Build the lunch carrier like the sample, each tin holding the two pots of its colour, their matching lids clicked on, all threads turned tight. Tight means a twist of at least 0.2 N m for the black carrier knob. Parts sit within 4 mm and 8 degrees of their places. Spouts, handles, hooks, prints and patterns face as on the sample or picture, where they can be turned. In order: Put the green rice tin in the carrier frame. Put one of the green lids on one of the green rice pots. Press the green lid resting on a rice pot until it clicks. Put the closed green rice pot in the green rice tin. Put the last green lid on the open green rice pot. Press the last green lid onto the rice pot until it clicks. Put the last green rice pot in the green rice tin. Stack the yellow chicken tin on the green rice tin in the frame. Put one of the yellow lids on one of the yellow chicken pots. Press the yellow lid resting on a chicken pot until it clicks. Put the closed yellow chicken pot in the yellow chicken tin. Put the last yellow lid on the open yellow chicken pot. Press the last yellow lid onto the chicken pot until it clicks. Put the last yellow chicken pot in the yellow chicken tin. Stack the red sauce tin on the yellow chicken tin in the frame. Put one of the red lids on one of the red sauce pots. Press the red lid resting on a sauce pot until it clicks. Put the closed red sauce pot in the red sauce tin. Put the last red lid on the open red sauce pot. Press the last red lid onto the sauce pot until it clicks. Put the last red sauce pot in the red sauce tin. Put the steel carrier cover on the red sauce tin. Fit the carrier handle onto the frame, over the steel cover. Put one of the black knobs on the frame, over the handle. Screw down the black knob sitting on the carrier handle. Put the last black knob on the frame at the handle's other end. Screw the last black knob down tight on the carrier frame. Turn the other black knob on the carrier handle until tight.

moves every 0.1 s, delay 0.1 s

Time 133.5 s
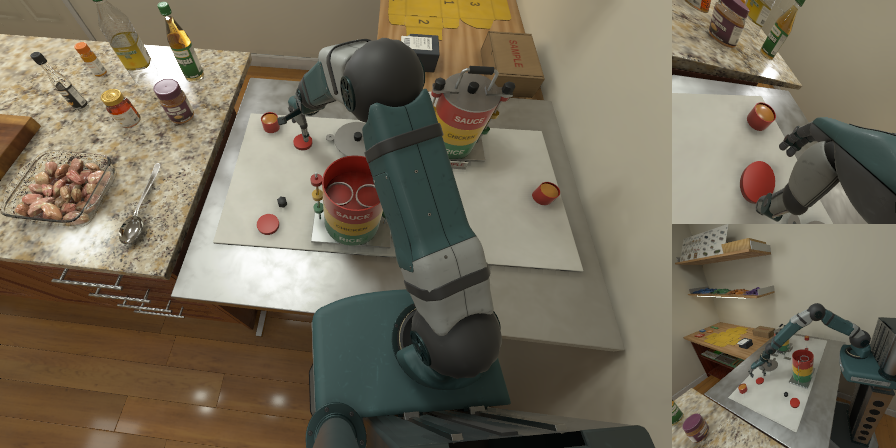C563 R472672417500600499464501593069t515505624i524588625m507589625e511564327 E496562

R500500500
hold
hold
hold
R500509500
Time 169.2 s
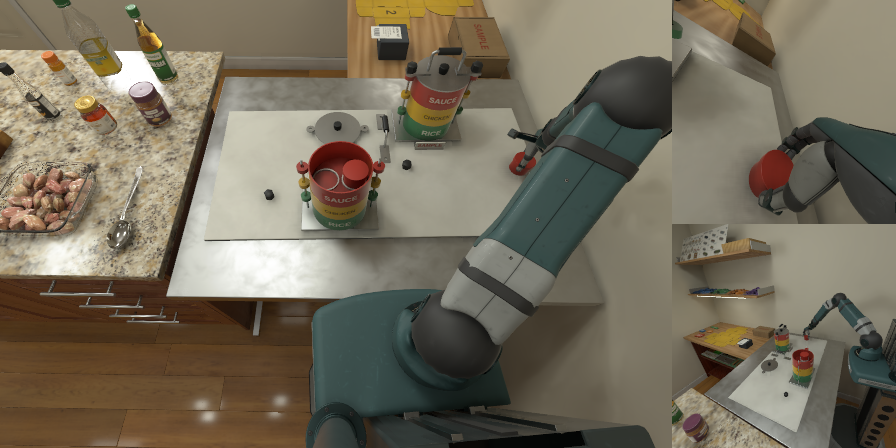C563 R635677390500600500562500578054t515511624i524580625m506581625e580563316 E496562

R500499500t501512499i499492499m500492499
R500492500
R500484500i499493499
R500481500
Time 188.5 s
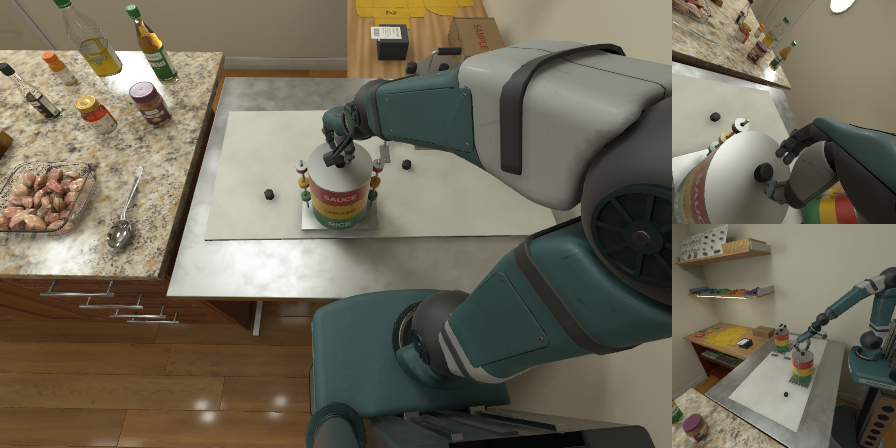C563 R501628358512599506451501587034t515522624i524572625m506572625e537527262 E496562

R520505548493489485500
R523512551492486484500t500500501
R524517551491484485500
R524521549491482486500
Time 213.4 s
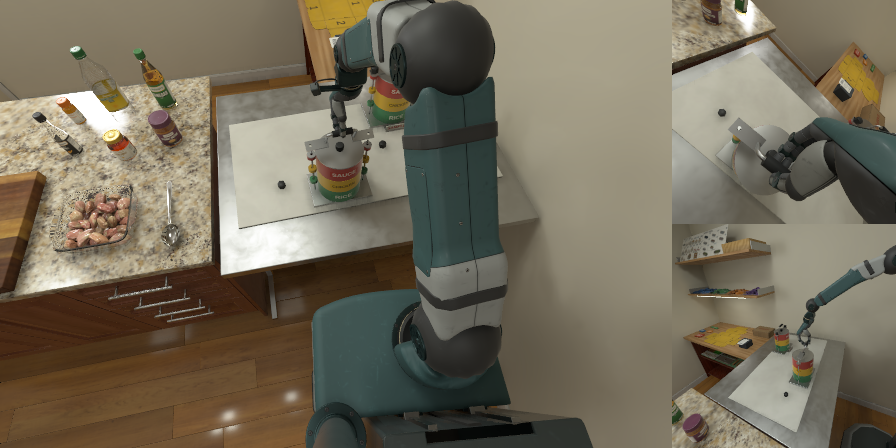C563 R501656398508590458481543588012t514534623i523561625m507562625e523552321 E496562

R496502513483500496500
R497504513484500496500
R497504512485500496500
R498504509488500497500
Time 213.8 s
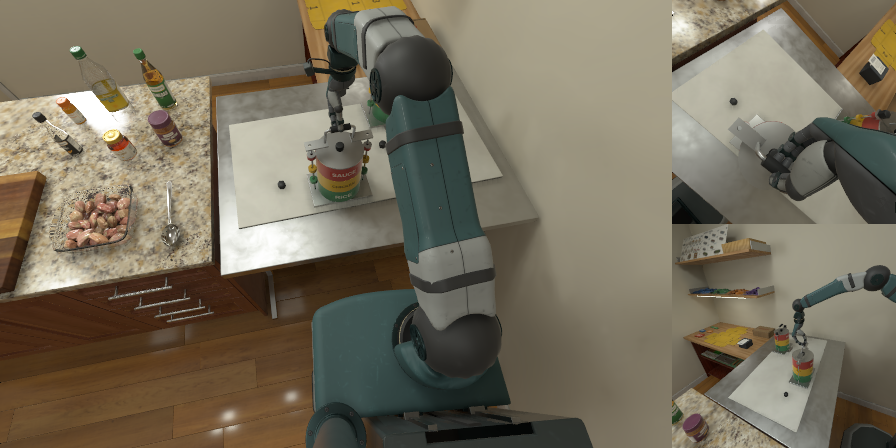C563 R500656403513576437485564575012t514534623i523561625m507562625e520569333 E496562

R498503506492500498500
R499501502496500499500
R500500500
hold
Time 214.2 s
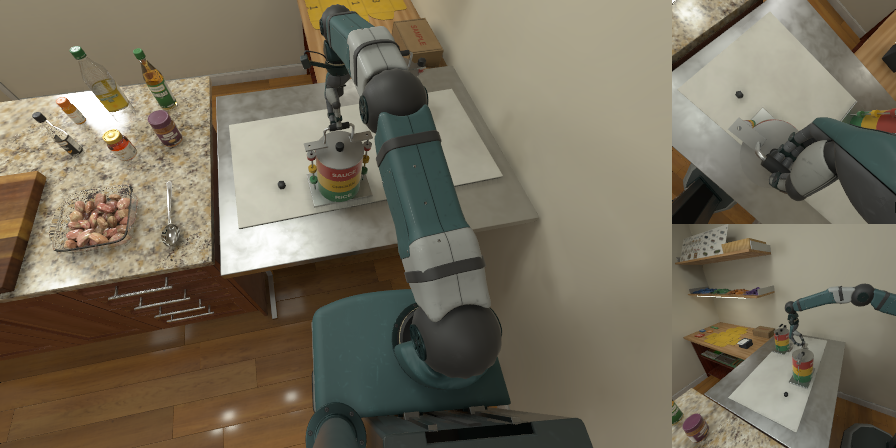C563 R499658405515567428487574566012t514534623i523561625m507562625e519583339 E496562

hold
hold
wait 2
R502502500500502500500
R504505500500504499500
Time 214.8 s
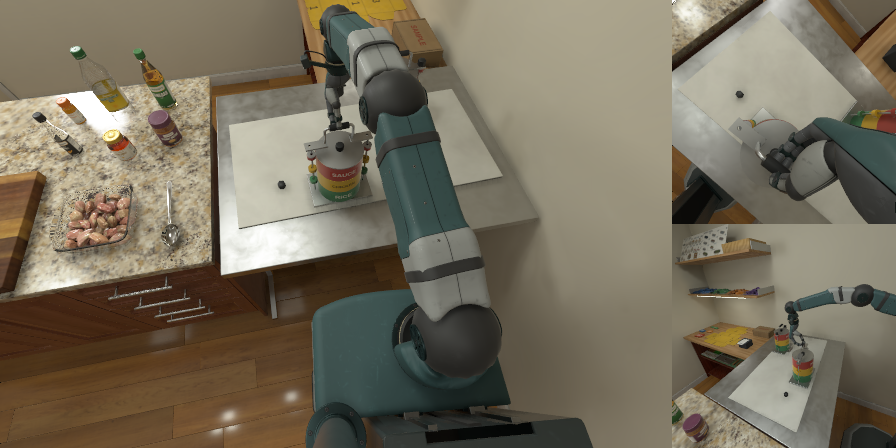C563 R499658405515567427487574566012t514534623i523561625m507562625e519583340 E496562

R504507500
R502507500
R500507500
R499506500
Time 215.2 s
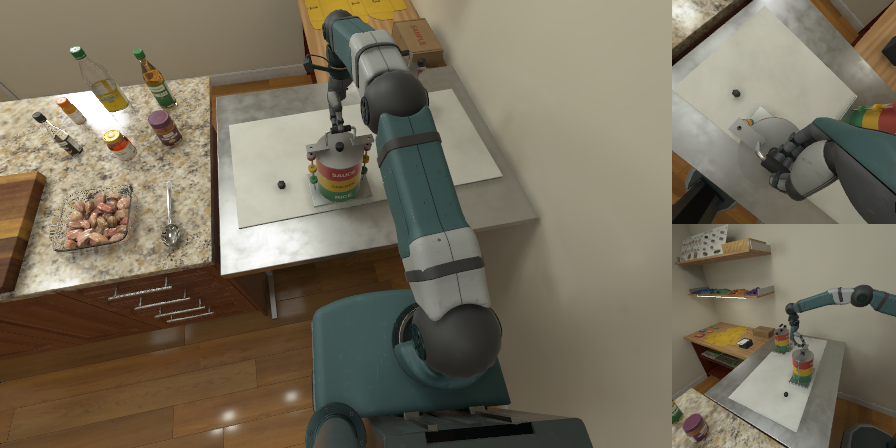C563 R500661405513567427490574566012t514534623i523561625m507562625e519584340 E496562

hold
R500501500
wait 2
R500501500
R500502500t504524490i499488495m498486493
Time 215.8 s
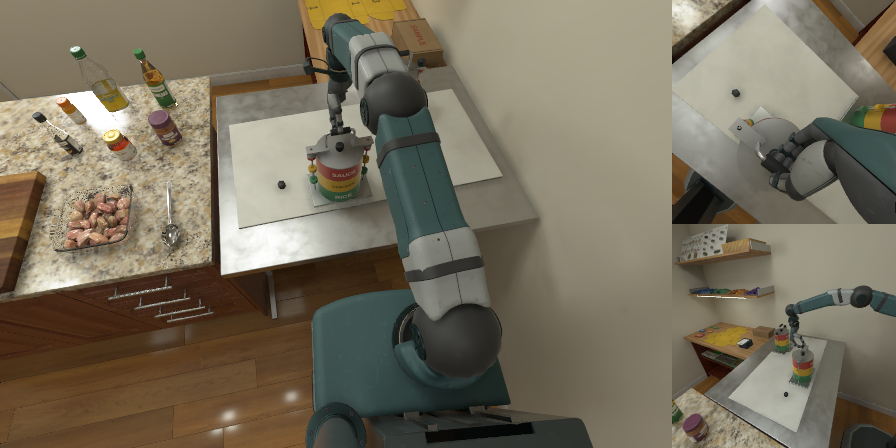C563 R500662405513567427490574566012t514534623i523561625m507562625e519585340 E496562

R500502500
hold
Rt504526489
R500500499
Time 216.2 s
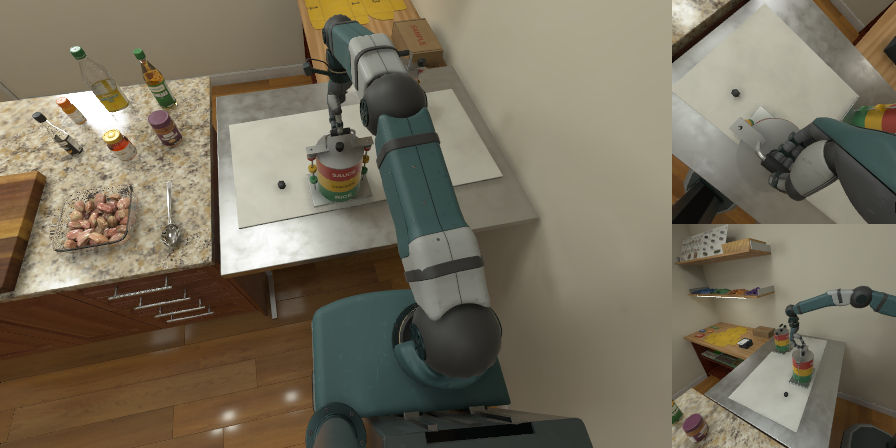C563 R500663405513567427490574566012t515534623i524561624m507561625e519585340 E496562

hold
hold
hold
R501502500
R501505500
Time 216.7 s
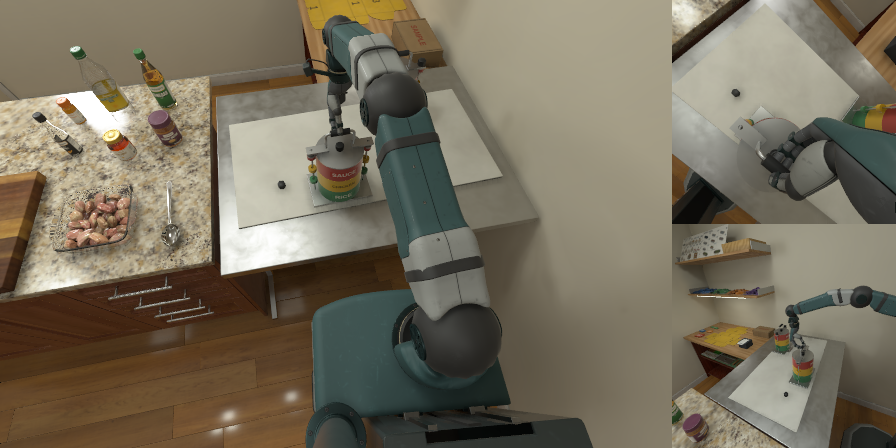C563 R500663405513567427490574566012t515534623i524561624m507561625e519585340 E496562

R500507500
R500506500t503527488i498487495m499485493
R500506500
Rt504529487
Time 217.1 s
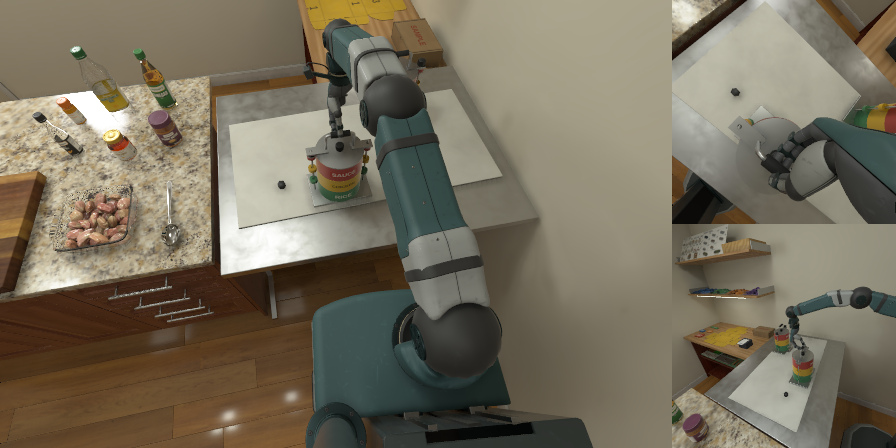C563 R500665405513567427489574566012t514534624i524560624m507561625e519586341 E496562

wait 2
R499502500
R499502500500499500500
R498502499500498500500
hold
R498502499500499500500t504528488i498489496
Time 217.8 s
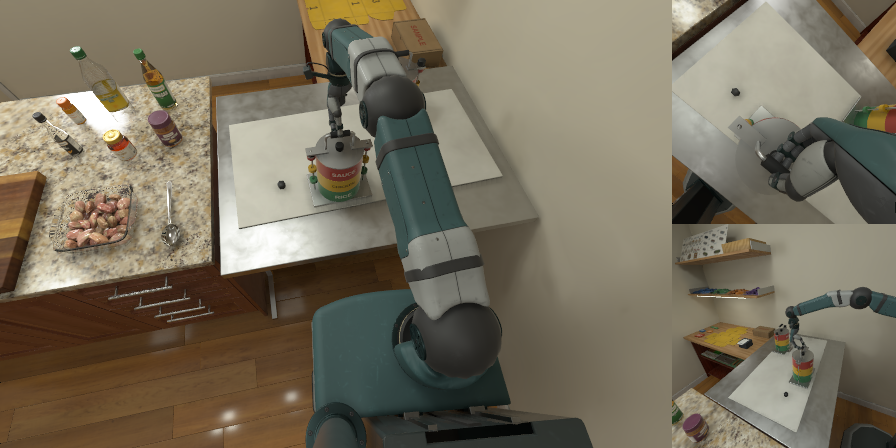C563 R500665405514567427489574566012t515534624i524560624m507561625e519587341 E496562

hold
hold
Rt502514495i499494498m499493497
R500499501t499500500i500499500m500499500
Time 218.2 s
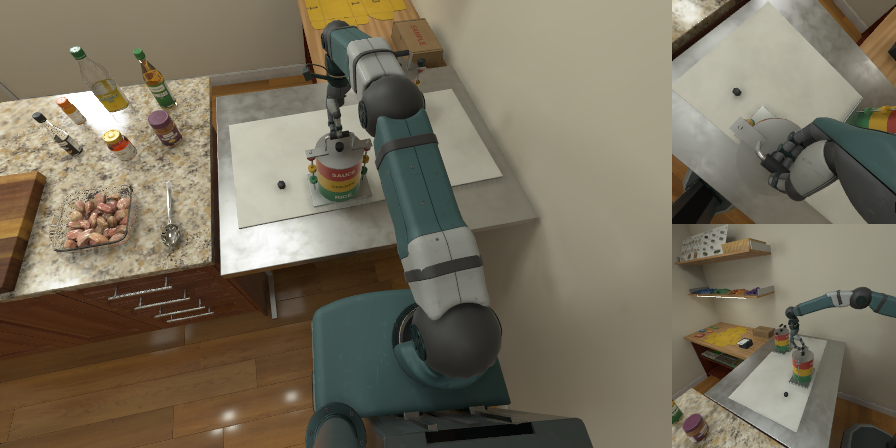C563 R499666405514567427488574566012t515534623i525560624m507561625e518586341 E496562

Rt500498500i500502500m500502500
R500498502t500496500i500504500m500504500
R499496504t500490500i500511500m500510500
R499493505t500488500i500514500m499513499
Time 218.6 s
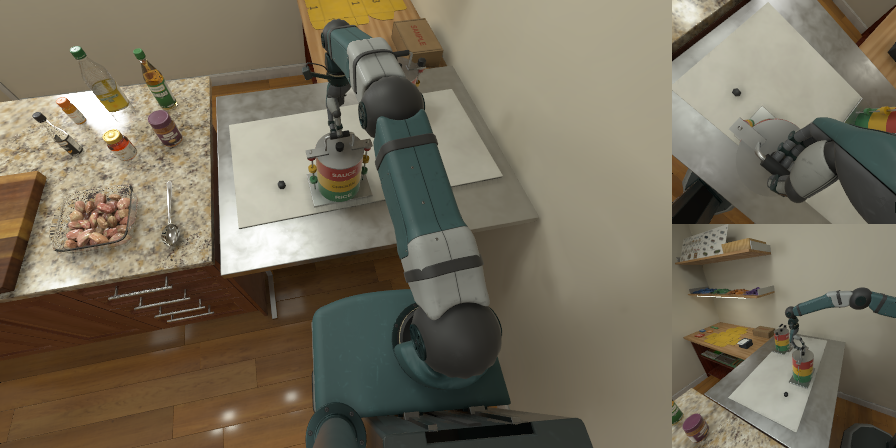C563 R499665405514567427488574566019t515530624i525564625m507565625e519587341 E496562

R499486503i499508500m499509500
R498481501501500500500t500497500i499501500m499502500
R490484499504499501500i499498501
R480495498508498502500
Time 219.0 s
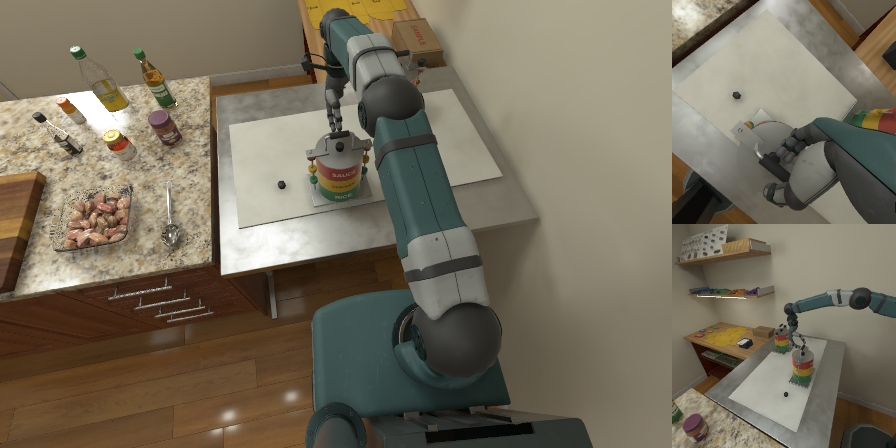C563 R498659407514568428488574567039t515520624i524573625m506574625e518587341 E496562

R466508496511496503500
R456518496513495504500
R453525495514494504500
R456530495514494505500
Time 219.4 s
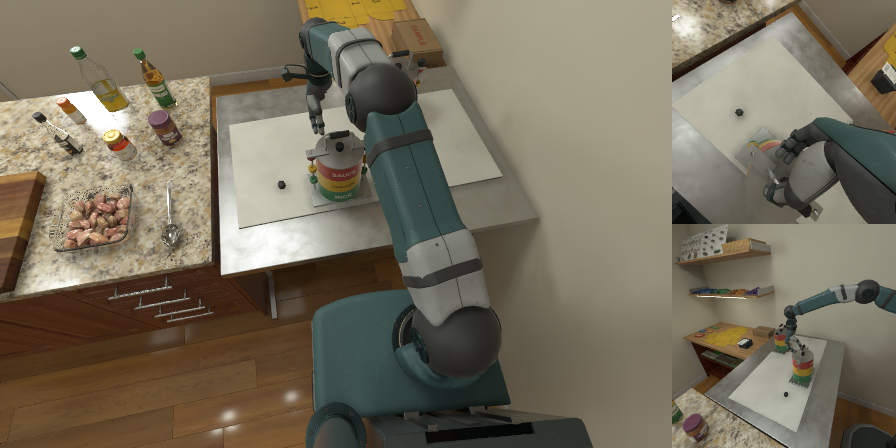C563 R484664406515579440481562576037t515520624i524573626m506573625e513579336 E496562

R460535495515494506500
R463538495516494507500
R465540495516494507500
R467543495516493508500
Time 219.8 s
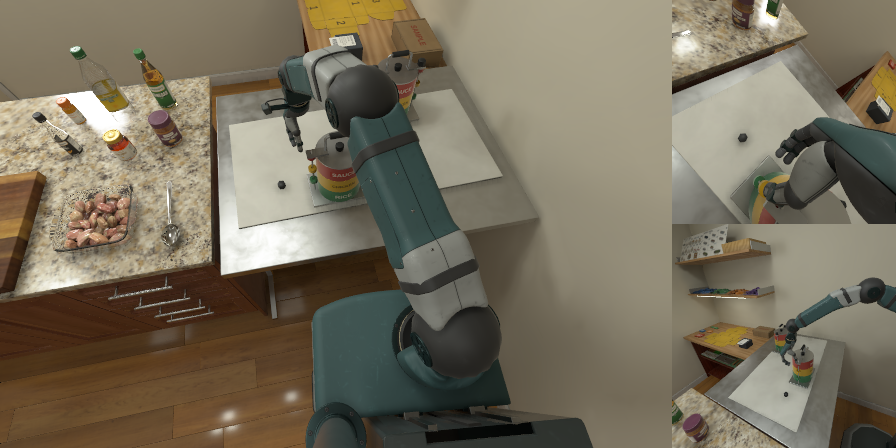C563 R467679405513590459469543585037t515520624i524573626m506573625e506576332 E496562

R470546496517493508500
R473548497517493508500
R476550497517492507500
R480549498516493507500
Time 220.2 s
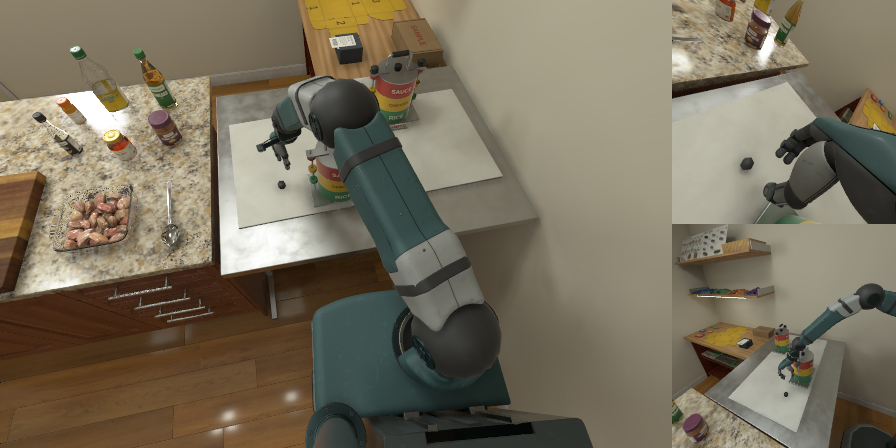C563 R455697405506598482457519588037t515520624i524573626m506573625e500581332 E496562

R485541499513494506500
R491531500510496504500
R496517500
R499507500
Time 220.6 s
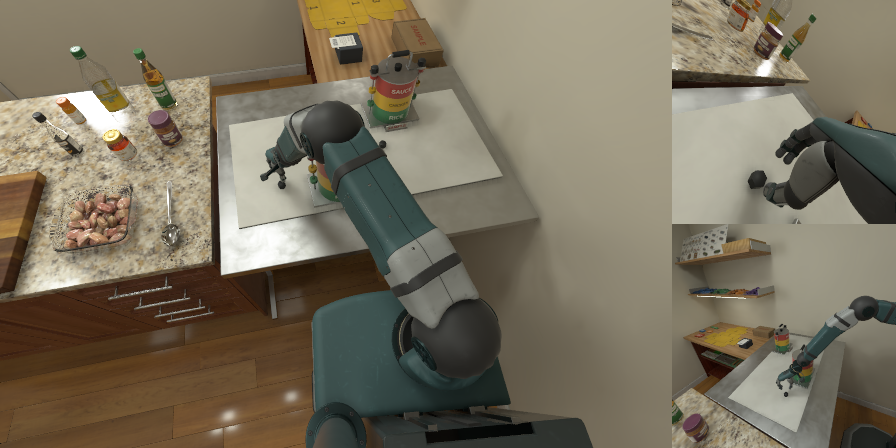C563 R450713405501600499450501586037t515520624i524573626m506573625e496591333 E496562

R500501500501500501500
hold
hold
hold
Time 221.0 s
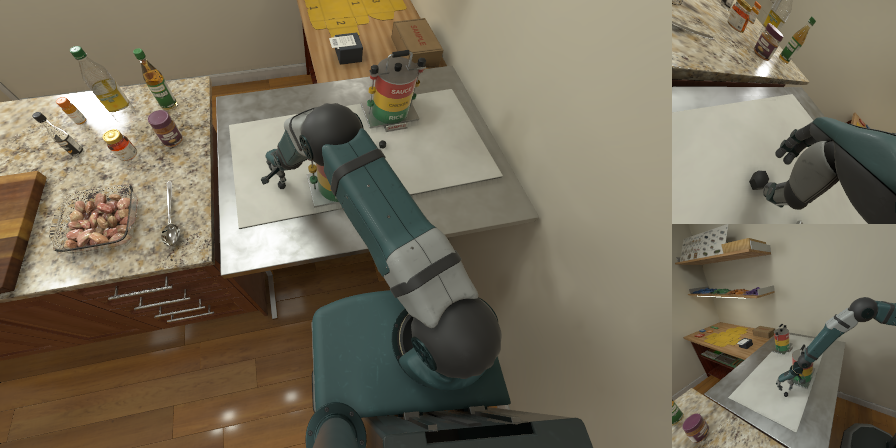C563 R449714405500600500450500586037t515520624i524573626m506573625e495593333 E496562

R500509500
R500519500
R500525500
R500523500
